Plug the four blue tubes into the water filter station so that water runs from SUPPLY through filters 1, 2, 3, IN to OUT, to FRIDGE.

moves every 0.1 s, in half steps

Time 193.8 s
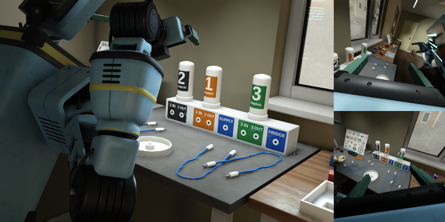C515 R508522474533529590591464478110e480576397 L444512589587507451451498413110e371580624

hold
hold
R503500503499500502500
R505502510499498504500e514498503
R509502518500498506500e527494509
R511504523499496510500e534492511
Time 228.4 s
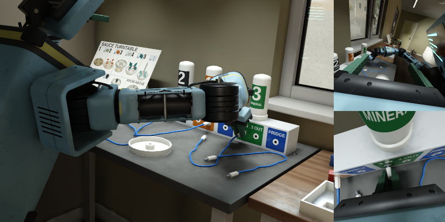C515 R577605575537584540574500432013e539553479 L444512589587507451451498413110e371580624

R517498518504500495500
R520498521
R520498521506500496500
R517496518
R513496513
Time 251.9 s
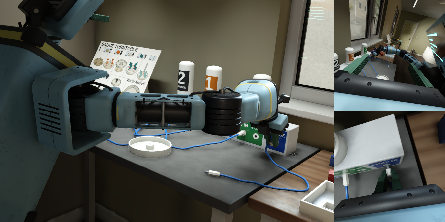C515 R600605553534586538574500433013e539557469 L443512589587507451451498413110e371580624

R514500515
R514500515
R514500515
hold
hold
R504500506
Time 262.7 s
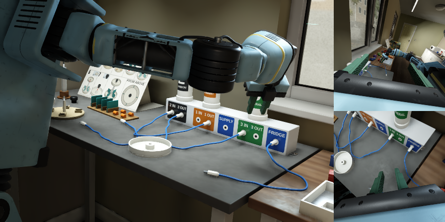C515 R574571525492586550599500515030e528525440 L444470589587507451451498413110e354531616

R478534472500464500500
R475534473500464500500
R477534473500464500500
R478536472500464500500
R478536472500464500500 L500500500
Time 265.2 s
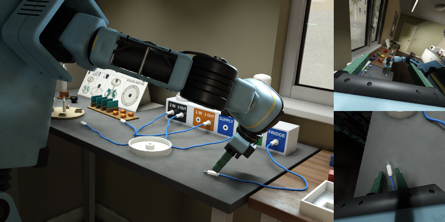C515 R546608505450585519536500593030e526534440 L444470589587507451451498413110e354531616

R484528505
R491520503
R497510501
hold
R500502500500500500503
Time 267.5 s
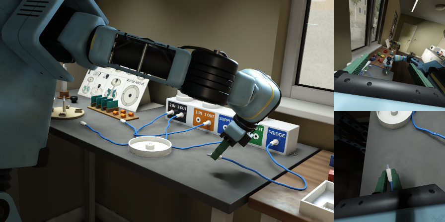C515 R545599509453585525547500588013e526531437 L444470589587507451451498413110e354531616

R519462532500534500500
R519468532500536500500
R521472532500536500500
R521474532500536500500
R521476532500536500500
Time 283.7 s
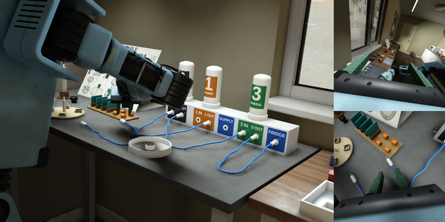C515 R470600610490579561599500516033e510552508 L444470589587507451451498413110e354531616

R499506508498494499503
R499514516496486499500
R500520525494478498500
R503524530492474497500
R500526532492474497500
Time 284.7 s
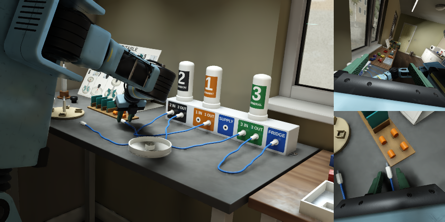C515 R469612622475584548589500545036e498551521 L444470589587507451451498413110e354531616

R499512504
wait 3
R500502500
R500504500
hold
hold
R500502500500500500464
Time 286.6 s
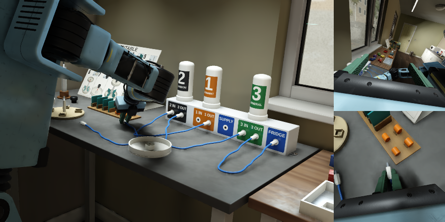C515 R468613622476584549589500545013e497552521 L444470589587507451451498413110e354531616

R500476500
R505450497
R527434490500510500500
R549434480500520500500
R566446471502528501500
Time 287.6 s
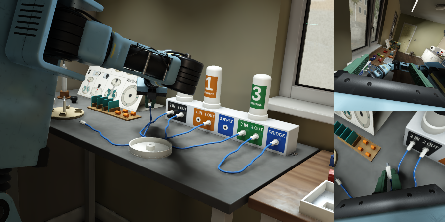C515 R497592609497583556600500505013e517541504 L444470589587507451451498413110e354531616

R594492458502536501500
R595498456500536500500
R595504454500536500500
R597508454501536498500e519494456
R595512454501536498500e516494459
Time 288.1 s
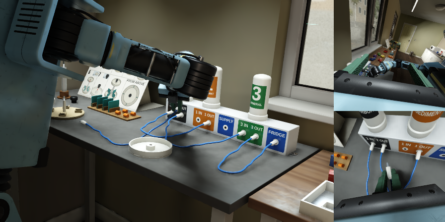C515 R523591597517582555596500471013e524541491 L444470589587507451451498413110e354531616

R592516452500536500500e511500461
R590522452500534500500e508504463
R590528452501534498500e506506468
R585536459501534498500
R578538469501530498500
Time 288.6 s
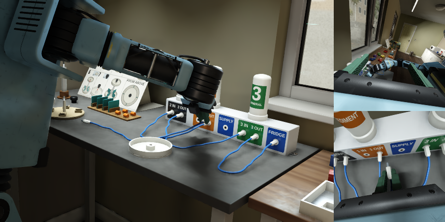C515 R548598584535581547581500441013e526542482 L444470589587507451451498413110e354531616

R558536484501520498500
R537532497500510500500
R516518503
hold
hold
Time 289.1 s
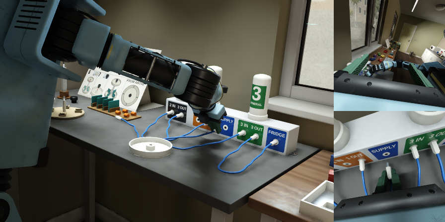C515 R557604582539581543574500433013e524545483 L444470589587507451451498413110e354531616

R500500500
R501500503
R509500509
R518500516
R519500519
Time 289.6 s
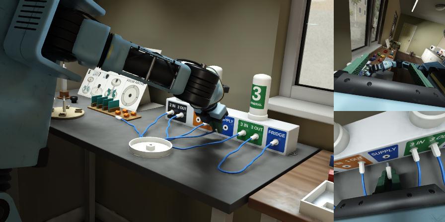C515 R559604583539581543574500433013e524545486 L444470589587507451451498413110e354531616

R517500518501500498500
R514500515
R511500512
R511500512
R511498512503500499500
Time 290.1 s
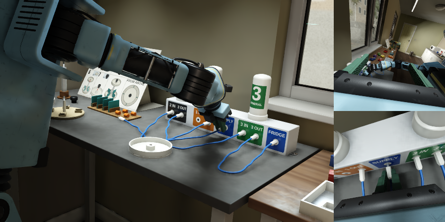C515 R563604587540581543574499433013e522545491 L444470589587507451451498413110e354531616

R509498509
hold
hold
hold
R511498512503500497500
R515498518
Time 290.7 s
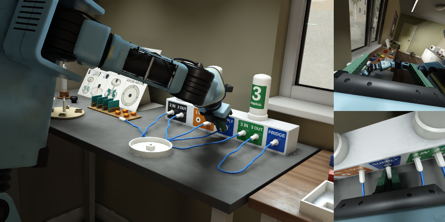C515 R563604588540581544574500433013e522545491 L443470589587507451451498413110e354531616

R518498521506500496500
R522498524
R520498521
R520498521
R520498521
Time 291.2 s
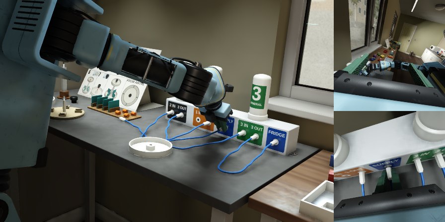C515 R564604589540581543574500433013e521545493 L443470588587507451451498413110e354531616

R518498521
R511498512505500497500
R504498506503500499500
R501498503
R498498499500498500500
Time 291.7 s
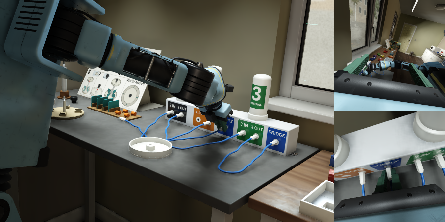C515 R564604589540581544574500433013e522545492 L444470589587507451451498413110e354531616

hold
hold
R501498503499500502500
R504498508497500503500
R509496511
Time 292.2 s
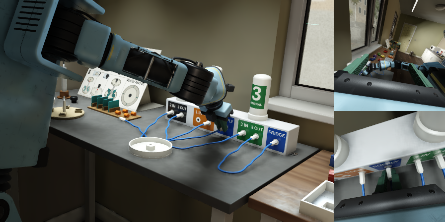C515 R564604589538582543575500433013e521544493 L444470589587507451451498413110e354531616

R514498515503500497500
R517498518
R515498518
R516496516
R516498516
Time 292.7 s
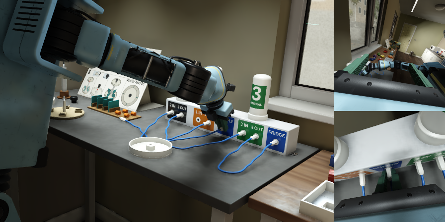C515 R564604589538583541574500433013e520544495 L443470588587507451451498413110e354531616

hold
hold
R515498518
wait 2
R509498509505500497500
R503498503503500499500
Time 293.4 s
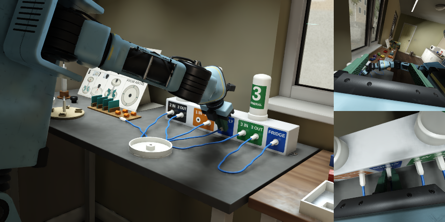C515 R564604589537583541574500433013e521544495 L444470589587507451451498413110e354531616

R499498497
R496500494500500500500
R494498494
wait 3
R497500497500500500517
R498500499
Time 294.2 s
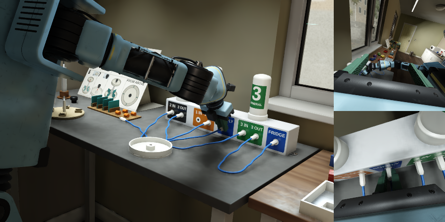C515 R564604589538583542574500433014e521544494 L444470589587507451451498413110e354531616

hold
hold
hold
R500500500
hold
hold
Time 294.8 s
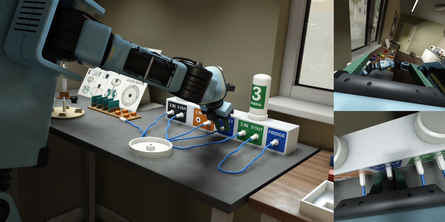C515 R564604589538583542574500433030e521544494 L444470589587507451451498413110e354531616

R491480491500500500503
R481458481499498502500
R461448483499490502500
R442454491497482501500e518474470
R430468506497474501500
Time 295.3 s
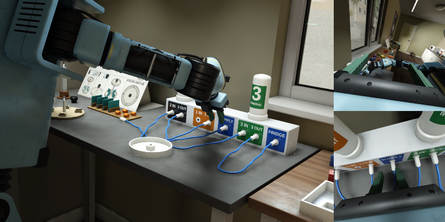C515 R556595586534583543579500439033e525540487 L444470589587507451451498413110e354531616

R425482522499468502500
R423494527500464500500
R425496528500464500500
R425496528500464500500
R425496530500464500500
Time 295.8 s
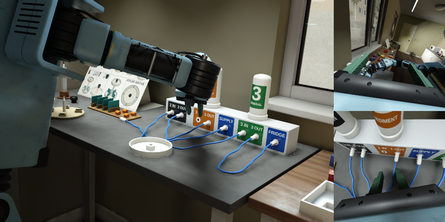C515 R537592592520584551593500464033e525540488 L444470589587507451451498413110e354531616

R425500530500466500500
R425502530502466501500
R425502528502466501500
R423504529500464500500
R422506531500464500500
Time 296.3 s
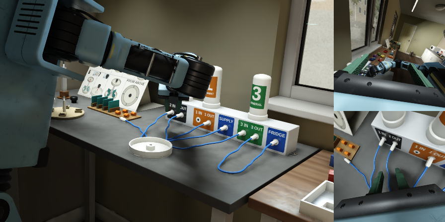C515 R514593601500584555600500501033e522541495 L444470589587507451451498413110e354531616

R424510534500466500500
R422512533500466500500
R420514532500466500500e474504546
R419514534500466500500
R421514535500466500500
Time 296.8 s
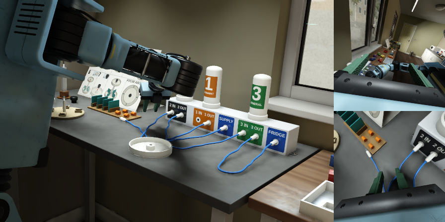C515 R492596611482584551594500534033e515543507 L444470589587507451451498413110e354531616

R424516534500466500500
R429516529502470501500
R444512523502476501500
R463508515500484500500
R483504507500492500500
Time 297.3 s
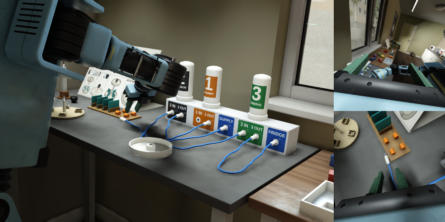C515 R475600618469584545583500556033e505546518 L444470589587507451451498413110e354531616

R495502503
hold
hold
R492518510500496500493
R484536522500492500500
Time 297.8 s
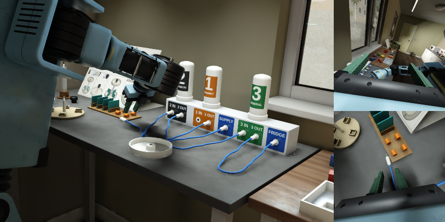C515 R474601619468584545581500558026e503547519 L444470589587507451451498413110e354531616

R480546529500490500500
R482544530500492500500
R481534519500494500500
R483524507500496500500
R484512499501496498500
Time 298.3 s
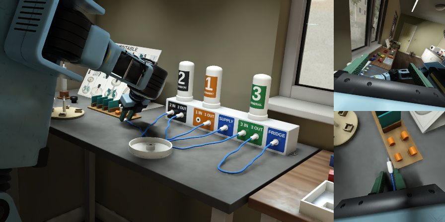C515 R469612625465584542577501564026e492551527 L444470589587507451451498413110e354531616

R482504492501494498500
R480500497500492500500
R481502506500492500500
R484504510500494500500
R491506509500496500500
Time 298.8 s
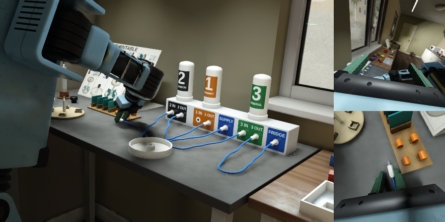C515 R464613625463584540572500569026e489551528 L444470589587507451451498413110e354531616

R494506504
hold
hold
hold
R497504503
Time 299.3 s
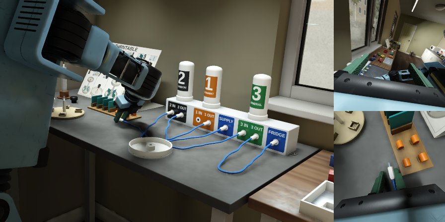C515 R463613626462584540572499569026e488551529 L444470589587507451451498413110e354531616

R494502504
hold
hold
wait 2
R500502500500500500474
hold
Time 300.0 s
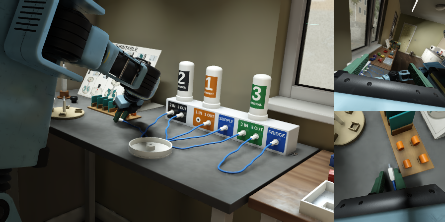C515 R463613627462584540572499569025e487551530 L444470589587507451451498413110e354531616

hold
hold
hold
hold
R498476499
R502450501
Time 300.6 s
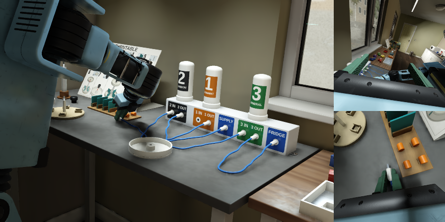C515 R462611627462584539572500569013e488550529 L444471589587507451451498413110e354531616

R518430497500510500500
R530428491499522502500
R542438489499530502500
R546452488499534502500
R549462487499534502500
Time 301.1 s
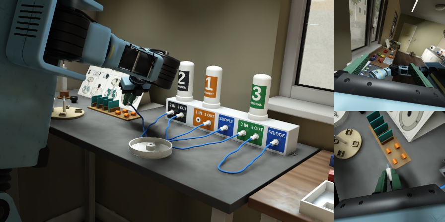C515 R472593624473584548587500550013e501542523 L444470589587507451451498413110e354531616

R551466485500534500500
R554474484498536499500
R554482482498536499500
R558490479500536500500
R560498478500536500500
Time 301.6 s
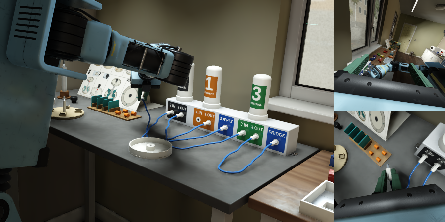C515 R488587619491583554598500517013e510538516 L444470589587507451451498413110e354531616

R561502476499536502500
R561508476499536502500
R561512476500536500500
R561516476500536500500
R561518476500536500500
